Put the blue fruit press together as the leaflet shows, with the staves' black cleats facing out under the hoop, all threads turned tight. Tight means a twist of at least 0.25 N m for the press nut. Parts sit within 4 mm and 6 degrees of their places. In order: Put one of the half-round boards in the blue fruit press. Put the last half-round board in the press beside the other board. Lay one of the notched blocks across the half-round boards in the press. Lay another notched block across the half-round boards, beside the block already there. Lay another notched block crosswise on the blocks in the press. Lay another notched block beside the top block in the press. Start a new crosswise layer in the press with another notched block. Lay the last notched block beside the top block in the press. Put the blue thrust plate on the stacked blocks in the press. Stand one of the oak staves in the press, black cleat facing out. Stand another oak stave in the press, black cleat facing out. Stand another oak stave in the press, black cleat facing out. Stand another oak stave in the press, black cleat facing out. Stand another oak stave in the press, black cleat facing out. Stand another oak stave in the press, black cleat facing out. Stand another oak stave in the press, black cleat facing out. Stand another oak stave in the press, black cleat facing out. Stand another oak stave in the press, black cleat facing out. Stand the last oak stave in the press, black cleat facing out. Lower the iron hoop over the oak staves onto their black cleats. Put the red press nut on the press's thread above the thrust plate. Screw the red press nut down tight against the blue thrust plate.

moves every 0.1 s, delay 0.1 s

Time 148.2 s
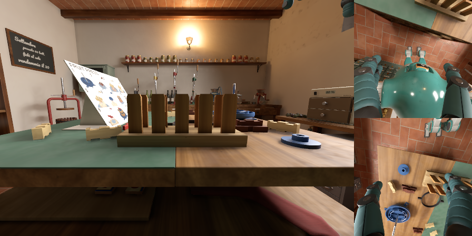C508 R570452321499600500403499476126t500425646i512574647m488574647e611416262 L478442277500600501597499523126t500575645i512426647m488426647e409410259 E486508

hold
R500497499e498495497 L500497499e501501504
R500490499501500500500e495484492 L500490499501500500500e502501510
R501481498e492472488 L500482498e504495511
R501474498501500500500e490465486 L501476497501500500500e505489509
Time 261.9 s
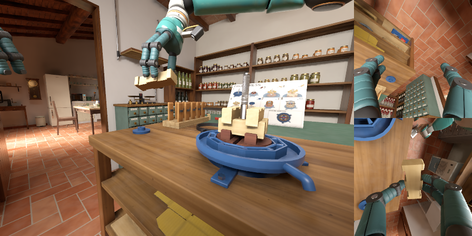C508 R490485334474593474462466414031t500477645i512525646m488525646e570445315 L412484316504597522402500520119t500568646i512433646m488432646e373442238 E486508

R525499512515500485500t500515495m500488497 L532491501489552507500e524491538
R518500508511500489500t500512496i500491498m500490497 L533491501490552509500e527492538
R511499505507500493500t500510497i500492498m500492498 L533491500492551511500e528493535
R505500503503500496500 L534492500495552512500e529486527
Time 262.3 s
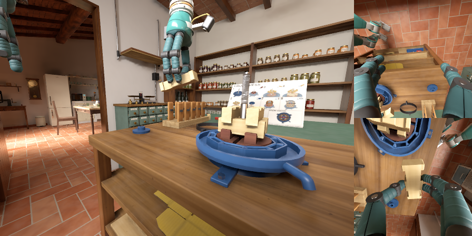C508 R502484340497600497457496410031t500477645i512525646m488525647e572439313 L426480315502600501444500583119t500568646i512433646m488432646e383439254 E486508

L534491499497552513500e530477518
L533491498500551513500e527476511
L532492498503551513500e521483508
L532492498505551512500e515488505
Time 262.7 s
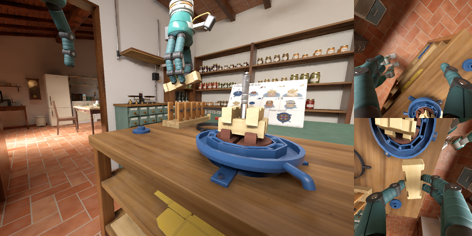C508 R503484341500600500457500410031t500477645i512525646m488525647e571438313 L440476315482598503518501598119t500568646i512433646m488432646e396430263 E486508

L532492497507551511500
L531493497509552509500
L530492497511551507500
L528493498512549505500
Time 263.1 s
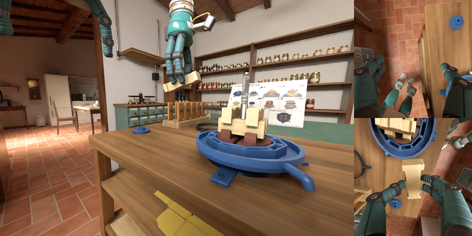C508 R503485341500600500457500410031t500477645i512525646m488525647e571438313 L454473314477592531582501557119t500568646i512433646m488432646e400427264 E486508

L527493498512547503500
L523494499511541500500
L518495499509533499500
L512497500506524499500
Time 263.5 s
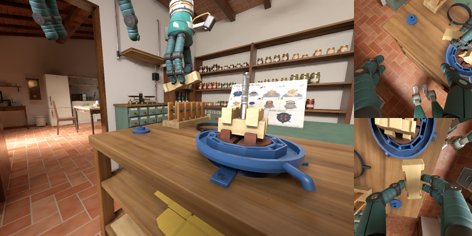C508 R503485341500600500457500410031t500477645i512525646m488525647e571438313 L467469314503584555600502491119t500568646i512433646m488432646e393431261 E486508

L508498500503515499500
L505500500502508499500
L502500500
hold
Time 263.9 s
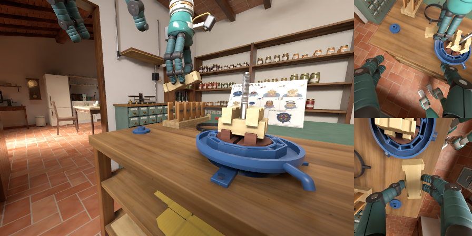C508 R503485341500600500457500410031t500477645i512525646m488525647e571438313 L471468313519580557594502466119t500568646i512433646m488432646e389434259 E486508

hold
hold
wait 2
L513510507508500492500e495507500
L526520515517500483500e494517504
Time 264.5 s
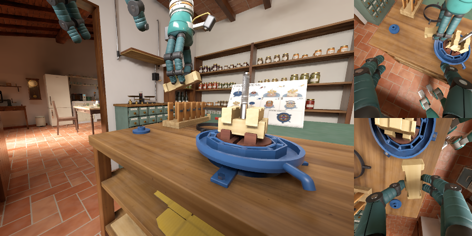C508 R503485341500600500457500410031t500477645i512525646m488525647e571438313 L471468313519580557594502466119t500568646i512433646m488432646e389435259 E486508

L531524517520500480500
L528520513518500482500
L520514508512501487500
L512508505508501492500
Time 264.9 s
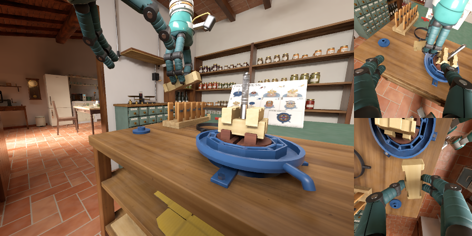C508 R503485341500600500457500410031t500477645i512525646m488525647e571438313 L485477320538553575592485464119t500568646i512433646m488432646e388447265 E486508

L509506504506500494500
L509507504506500494500e503524510
L510507505506500494500e503528511
L509507505506500494500e505528510
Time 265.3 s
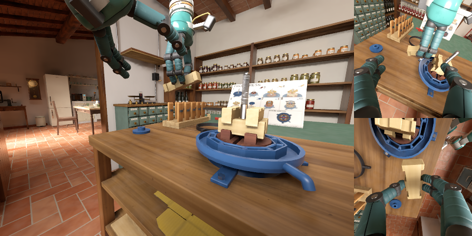C508 R503485341500600500457500410031t500477645i512525646m488525647e571438313 L488479322543543579590480462119t500568646i512433646m488432646e388454268 E486508

L509507505506500495500e504527509
L509507505506500495500e505529508
L509507505506500494500e504530506
L511507504506500494500e508536507
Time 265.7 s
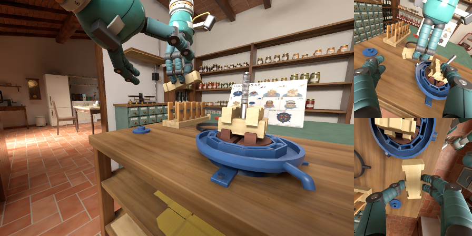C508 R503484341500600500457500410031t500477645i512525646m488525647e571438313 L493482324546533583589476460119t500568646i512433646m488432646e391466272 E486508

L514507501505502495500e513565505
L511507503504501496500e523596498
L505505507503500497500e541611487
L501504508501499498500e541585484
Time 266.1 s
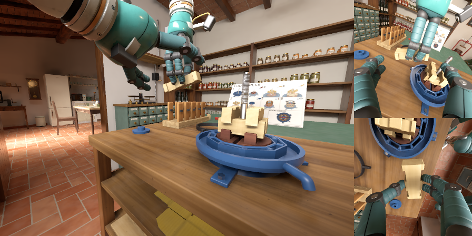C508 R503485341500600500457500410031t500477645i512525646m488525647e571438313 L498484326549523584586472457119t500568646i512433646m488432646e397493273 E486508

Le522538490
L500500501
hold
hold
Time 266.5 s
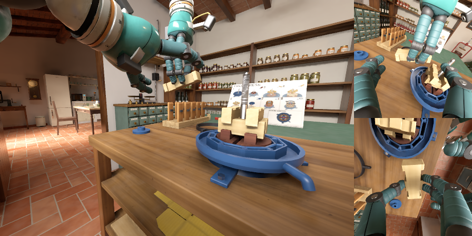C508 R503485341500600500457500410031t500477645i512525646m488525647e571438313 L497485328549521585586471458119t500568646i512433646m488432646e407515269 E486508

hold
hold
R496499494
R493498488
R491497485499500500500
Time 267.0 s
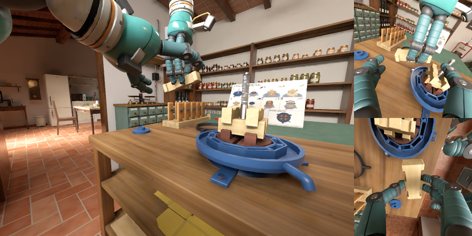C508 R503485340500600500457500410031t500477645i512525646m488525647e571438313 L498485328549521585586471458119t500568646i512433646m488432646e407515269 E486508

R491497486
R492498487499500500500
R494498489
R495498491499500500500
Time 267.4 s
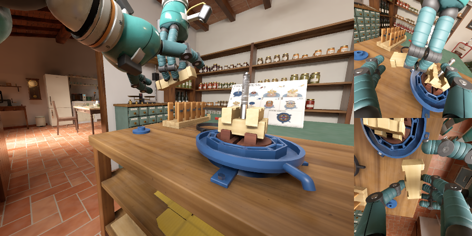C508 R499483334500600499457499410031t500477645i512525646m488525647e569437312 L498485328549521585586471458119t500568646i512433646m488432646e407515269 E486508

R496499494
R498499497
hold
hold
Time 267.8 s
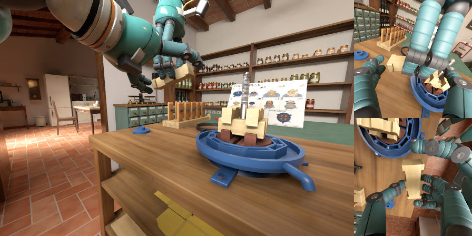C508 R497483331500600498457499410031t500477645i512525646m488525647e568436312 L498485328549521585586471458119t500568646i512433646m488432646e407515269 E486508

R500500500
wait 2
Lt500494500i500505500m500506500
hold
Li500505500
Li500505500m500505500
Lt500499500i500505500m500505500
Lt500498500i500505500m500506500
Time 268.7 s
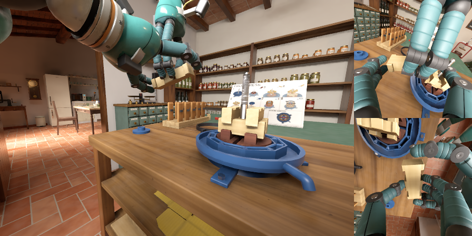C508 R497483331500600498457498410031t500477645i512525646m488525647e568436312 L498485328549521585586471458107t500563646i512439647m488439646e407515269 E486508

Lt500497500i500505500m500506500
Lt500497500i500505500m500506500
Lt500497499i500505500m500501500
Lt500497499i500500501
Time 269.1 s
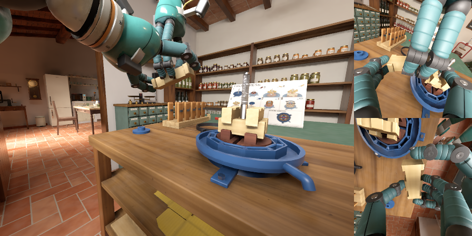C508 R497483331501600498457498410031t500477645i512525646m488525647e568436312 L498485328549521585586471458099t500560646i512444646m488444646e407515269 E486508

Lt500496500i500499501
Lt500496500
Lt500496501
Lt500497500i500499499
Lt500501500m500502500
Lt500495500i500505500m500507501
Lt500489500i500510501m500512501
Lt500484500i500513501m500515501
Li500511501
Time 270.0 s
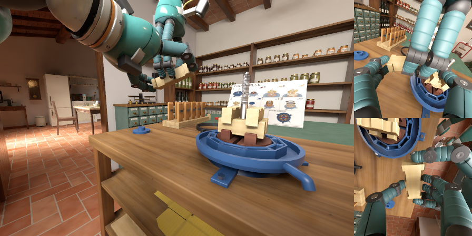C508 R497483331500600498457498410031t500477645i512525646m488525647e568436312 L498485328549521585586471458092t500553645i512444647m488445646e407515269 E486508

Lt500484500i500512501m500515501
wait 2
Rt500505499i500496499m500496499
Rt500501500i500499500m500499500
Rt500499500i500502500m500502500
Rt500497500i500503500m500503500
Rt500496500i500504500m500504500
Rt500490500i500508500m500507500
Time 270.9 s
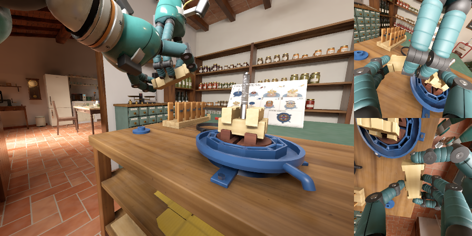C508 R497483331500600498457498410035t500475646i512527647m488527647e568436312 L498485328549521585586471458091t500553646i512445647m488445647e407515269 E486508

Rt500488500i500510500m500510500
Ri500508500m500508500
hold
hold
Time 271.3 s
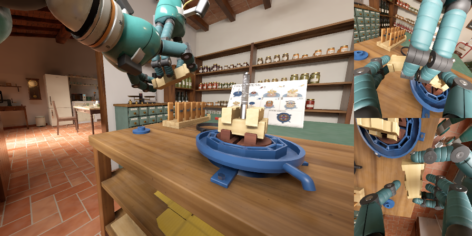C508 R497483331500600498457498410055t500464646i512536647m488536647e568436312 L498485328549521585586471458091t500553646i512445647m488445647e407515269 E486508

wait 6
R500499500
R500496500
R500491500
R500485500
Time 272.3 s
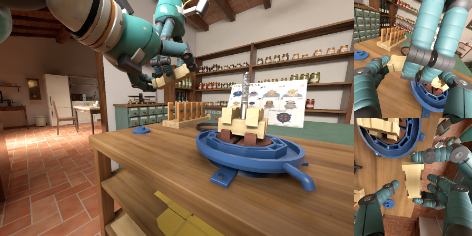C508 R497482331500600498457498410059t500462646i512537647m488537647e568436312 L498485328549521585586471458091t500553646i512445647m488445647e407515269 E486508

R499480500e496488495
R499477500
R500476500
R500479501
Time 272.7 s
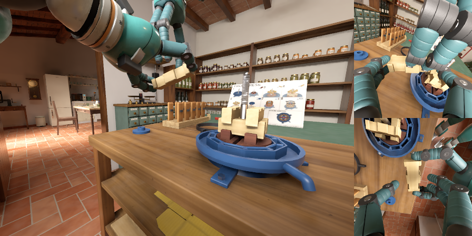C508 R497474331500600498457498410059t500462646i512537647m488537647e567432310 L498485328549521585586471458091t500553646i512445647m488445647e407515269 E486508

R500482501
R500487500
R500492500
hold
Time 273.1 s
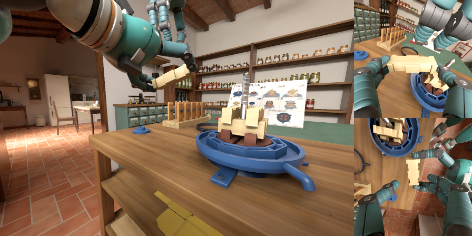C508 R497466331500600498457498410059t500462646i512537647m488537647e565429309 L498485328549521585586471458091t500553646i512445647m488445647e407515269 E486508

hold
R500500500
hold
R505501499
R515502499500499500500
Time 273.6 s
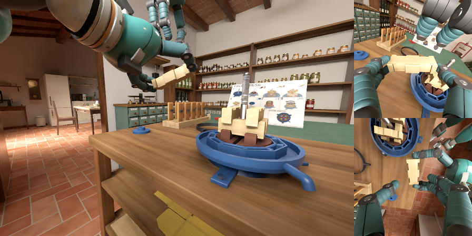C508 R498466331501600498457499410059t500462646i512537647m488537647e566429309 L498485328549521585586471458091t500553646i512445647m488445647e408515269 E486508

R530503497500497500500
R546505495500494500500
R558506494500493500500 L502500500498497502500e505493509
R564506493500492500500 L505499500493492504500e516482521
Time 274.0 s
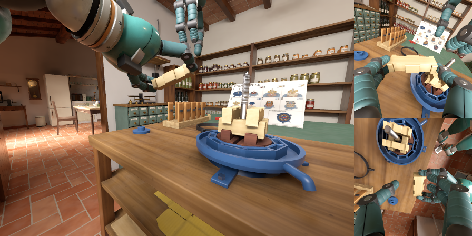C508 R513467329500600499463499407059t500462646i512537647m488537647e577430307 L498485328548521585586471458091t500553646i512445647m488445647e408515269 E486508

R564506493500492500500 L508498500485486506500e536472534
R562506493500492500500 L511497500475482509500e552457542
R561507494500493500500 L513498499467481510500e553437542
R560506494500493500500 L512496500462481509500e544423532
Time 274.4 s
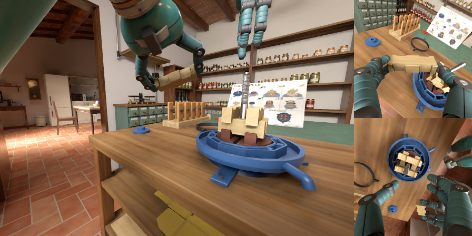C508 R540470326500600500474500403059t500462646i512537647m488537647e602435298 L501485328527550583595473485091t500553646i512445647m488446647e421503282 E486508

R558506493499493499500 L510496501460480508500e537424520
R555505494500493499500 L510495501461481504500e532433511
R552506494500494499500 L510498500462482501500e527445504
R547505495500494500500 L511498501464478497500e526452499
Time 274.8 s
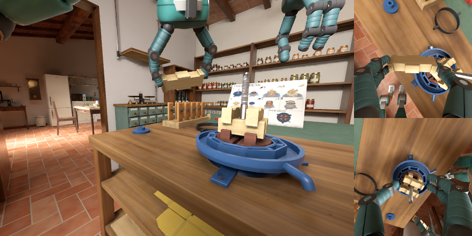C508 R565473324500600500484500401059t500462646i512537647m488537647e619440284 L505485328501590544596486526091t500553646i512445647m488446647e438472292 E486508

R541503496500495500500 L514498501467473494500e528457496
R534504496500496500500 L517500501474466493500e525463493
R525503497500497500500 L521501500487457495500e522467492
R515501498500498499500 L524501499497451498500e519471491
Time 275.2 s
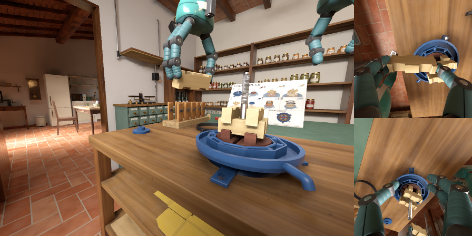C508 R582475322499600500491500400059t500462646i512537647m488537647e628444271 L512486327499600501573500569091t500553646i512445647m488446647e450453290 E486508

R506500499 L525502498500449499500e520484493
R501500500 L525501498502449500500
L525503498503449503500
L525504497503451501500
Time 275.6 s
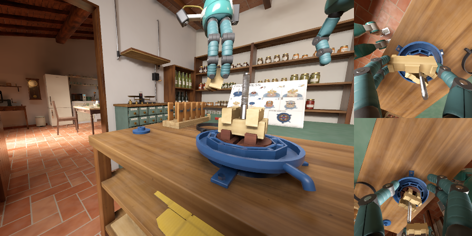C508 R585475322500600500492500400059t500462646i512537647m488537647e629445269 L523487326499600501505499600091t500553646i512445647m488446647e460445287 E486508

L524504497505452496500
L519504498506458491500
L514505498507466487500
L510505499507475487500
